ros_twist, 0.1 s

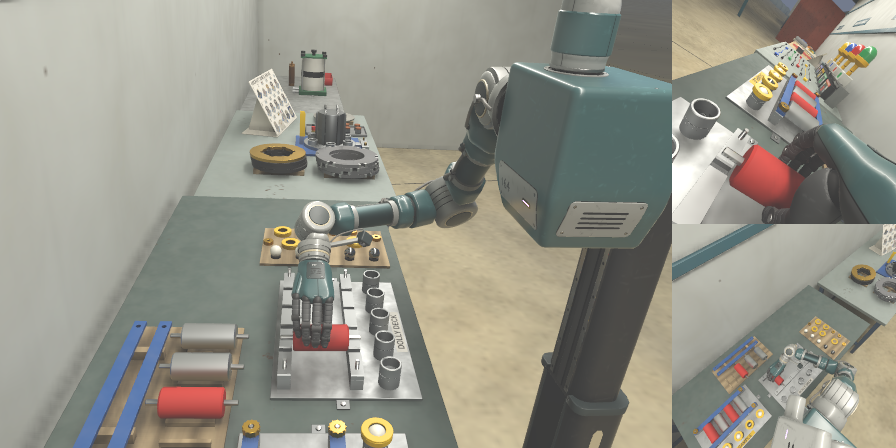R 362 -128 75, 0 26 -96, 3 96 26, 45, tips 15 16 124, 21 76 125, 4 76 125, -12 77 122, -27 72 109. Base. Camera 436 699 693, -10 -90 -42, -99 8 5

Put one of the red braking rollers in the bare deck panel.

twist: {linear: {x: 0.010, y: 0.009, z: -0.035}, angular: {x: 0.03, y: 0.11, z: 0.06}}
gripper: {position: 0.029}
thumb: {thumb_x: 0.000, thumb_y: 0.060, thumb_z: -0.021}
index: {index_x: 0.000, index_y: -0.029, index_z: -0.004}
middle: {middle_x: 0.000, middle_y: -0.020, middle_z: 0.000}
ring: {ring_x: 0.000, ring_y: 0.000, ring_z: 0.000}
little: {little_x: 0.000, little_y: 0.000, little_z: 0.000}
cmd_vel: {linear: {x: 0.000, y: 0.000}, angular: {z: 0.00}}
